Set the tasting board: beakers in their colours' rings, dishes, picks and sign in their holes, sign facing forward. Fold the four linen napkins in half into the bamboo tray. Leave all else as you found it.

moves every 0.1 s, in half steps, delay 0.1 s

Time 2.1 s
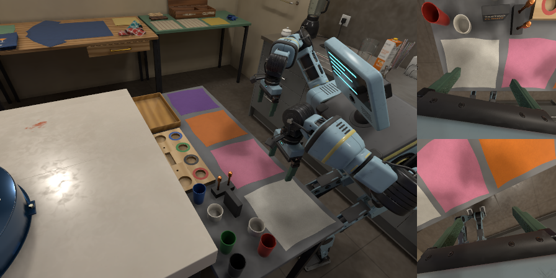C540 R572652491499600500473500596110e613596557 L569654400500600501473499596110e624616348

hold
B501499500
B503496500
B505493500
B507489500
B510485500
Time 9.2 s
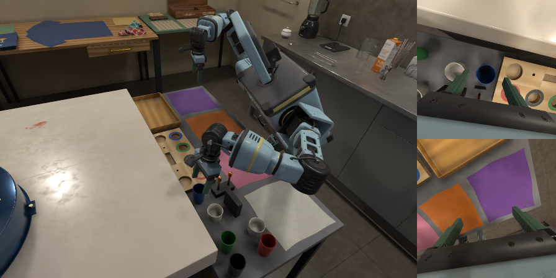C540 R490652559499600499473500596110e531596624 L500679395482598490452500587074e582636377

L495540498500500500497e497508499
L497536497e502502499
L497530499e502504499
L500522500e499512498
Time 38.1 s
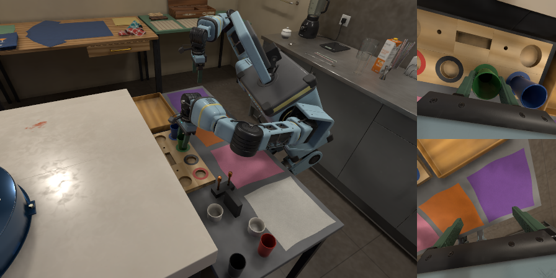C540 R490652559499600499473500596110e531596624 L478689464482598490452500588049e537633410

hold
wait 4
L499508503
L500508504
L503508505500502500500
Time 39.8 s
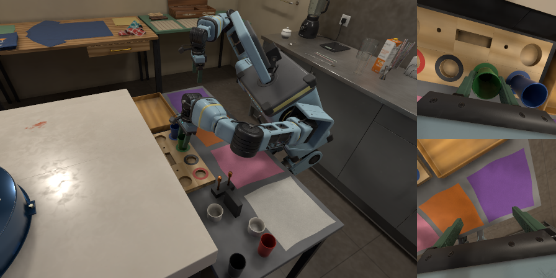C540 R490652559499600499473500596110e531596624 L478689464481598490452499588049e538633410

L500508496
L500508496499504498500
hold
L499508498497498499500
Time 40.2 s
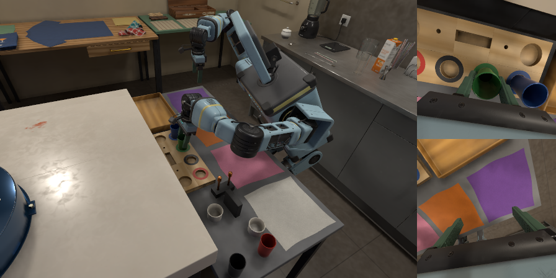C540 R490652559499600499473500596110e531596624 L478689464481598491453499588049e538634410

L499508498497492499500
L501508497
L498508496500500500500
L499508498499506498500
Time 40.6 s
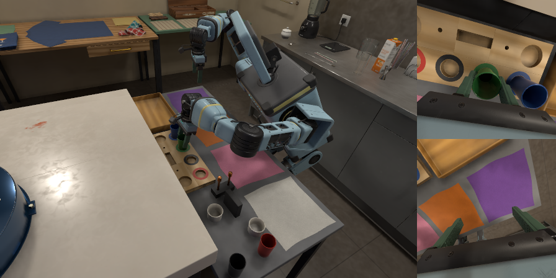C540 R490652559499600499473500596110e531596624 L478689464481598490450500587049e538633410

L500508500499506498500
L500508500499500498500
L499508498500494500500
L502510499500494500500
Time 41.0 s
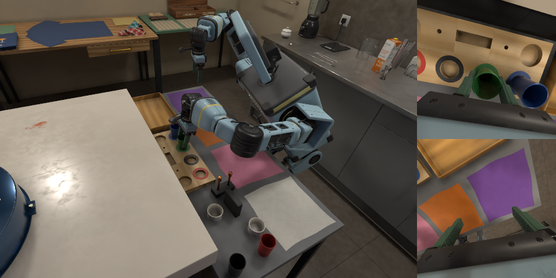C540 R490652559499600499473500596110e531596624 L478689464481598490452500588049e538634410

L502508499499500498500
L500508500499506498500
L502508499499506498500
L501508497
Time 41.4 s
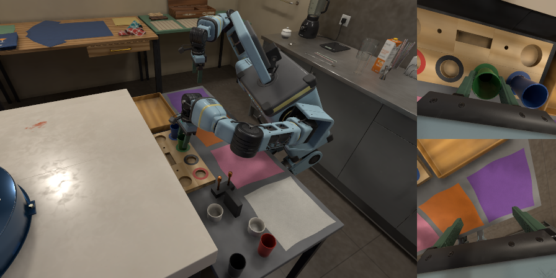C540 R490652559499600499473500596110e531596624 L478689464481598490452500588049e538634410

L501510497501496497500
L501508497499494498500
hold
L501508497499502498500
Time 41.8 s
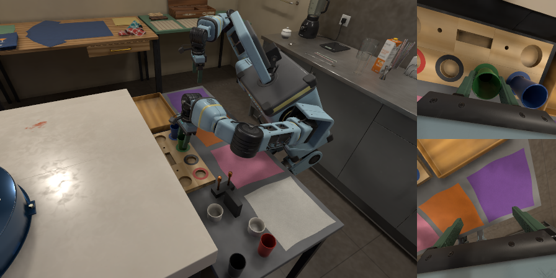C540 R490652559499600499473500596110e531596624 L478689464481598490451500587049e538634410

L501510497499506498500
hold
L500508496499498498500
L497508499499494498500
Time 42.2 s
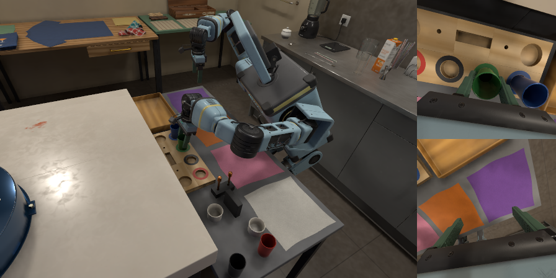C540 R490652559499600499473500596110e531596624 L478689464481598490453500588049e538634410

hold
L500510500500502500500
L500510500500506500500
L497508499
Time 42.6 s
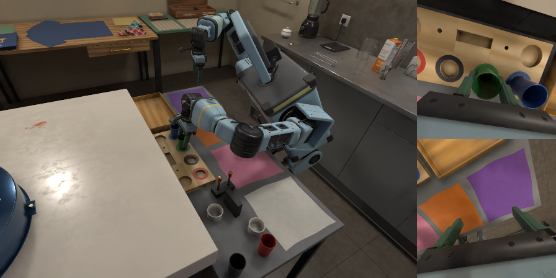C540 R490652559499600499473500596110e531596624 L478689464481598490452500587049e538634410

L500508500499500498500
L503508501500494500500
hold
L502508499501500497500
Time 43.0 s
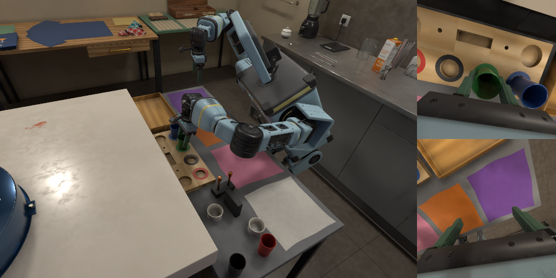C540 R490652559499600499473500596110e531596624 L478689464481598490450500587049e538634410

L502508499499506498500
L502508499499506498500
L503508497
L502510495499496498500
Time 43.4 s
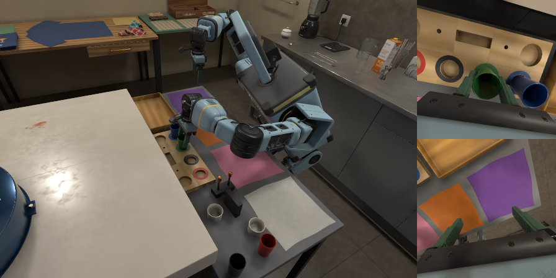C540 R490652559499600499473500596110e531596624 L478689464481598490453500588049e538634410

L500508496499492498500
L498508496499496498500
L498510496499504498500
L498510496499508498500
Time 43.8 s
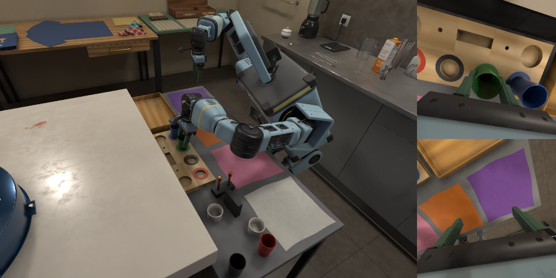C540 R490652559499600499473500596110e531596624 L478689464481598490451499587049e538634410

hold
L497508497499496498500
L495508498499492498500
L496510500
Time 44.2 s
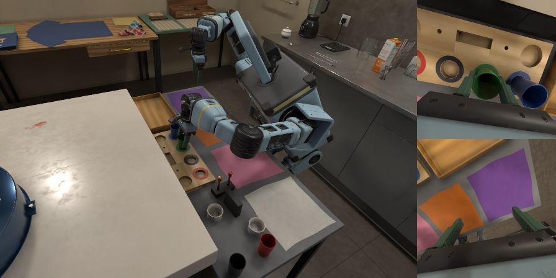C540 R490652559499600499473500596110e531596624 L478689464482598490451500587049e538635410

L499510503500504500500
L501508497500508500500
L499508498
L499508503500498500500
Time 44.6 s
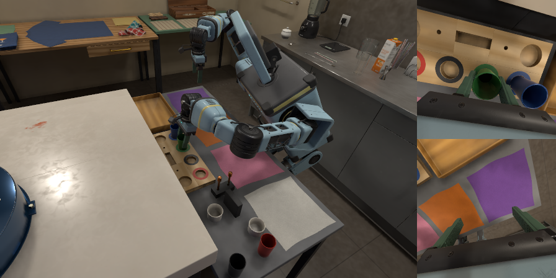C540 R490652559499600499473500596110e531596624 L478689464481598490453500588049e537635410

L503508505500494500500
L503508503
L500508500
hold
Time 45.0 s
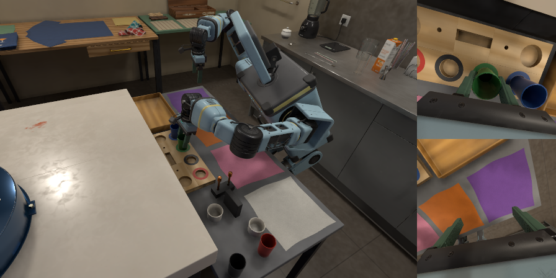C540 R490652559499600499473500596110e531596624 L478689464481598490451499587049e537635410

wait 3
L497508499499502498500
L496508500499506498500
L498510501
L501508502500500500500
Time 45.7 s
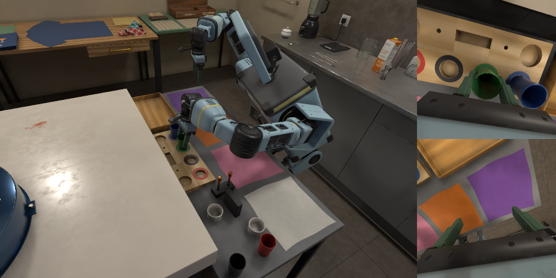C540 R490652559499600499473500596110e531596624 L478689464482598490452500588049e537635410

L504508500500494500500
L505508497
L505508496499500498500
L505508496499506498500
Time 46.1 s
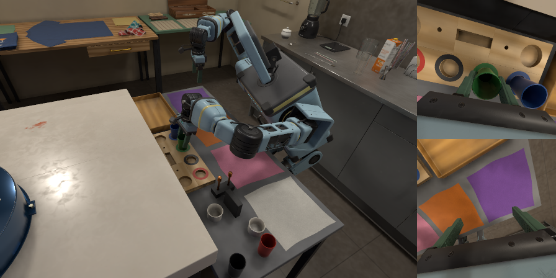C540 R490652559499600499473500596110e531596624 L478689464481598490450499587049e538635410

L502508495499506498500
hold
L501510493499496498500
L498510492497492499500
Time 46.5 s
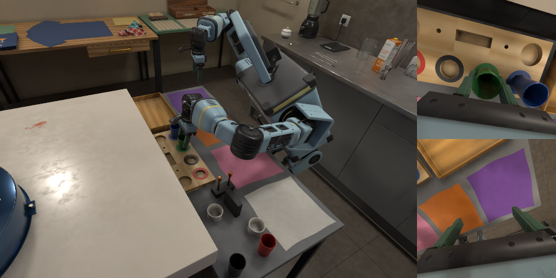C540 R490652559499600499473500596110e531596624 L479689464481598491453499588049e538635409

L498508492497496499500
L498510492499504498500
L497510493499508498500
L497510495497504497500
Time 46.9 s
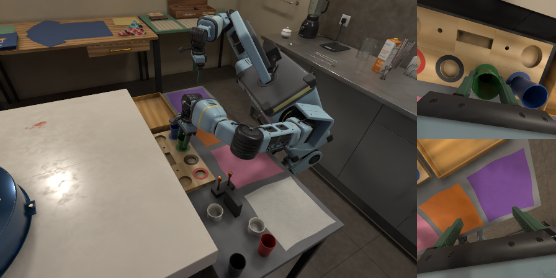C540 R490652559499600499473500596110e531596624 L478689463481598491451499587049e538635409

L498508496497496497500
L500508496499494498500
hold
hold
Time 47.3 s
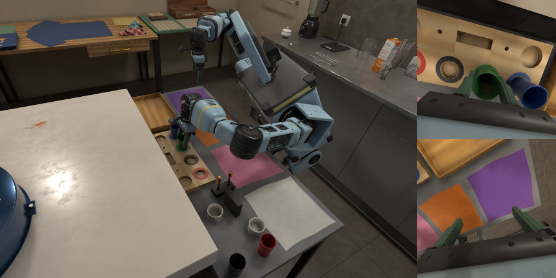C540 R490652559499600499473500596110e531596624 L478689463481598490451499587049e538635409

L500500500500500500500
hold
hold
hold
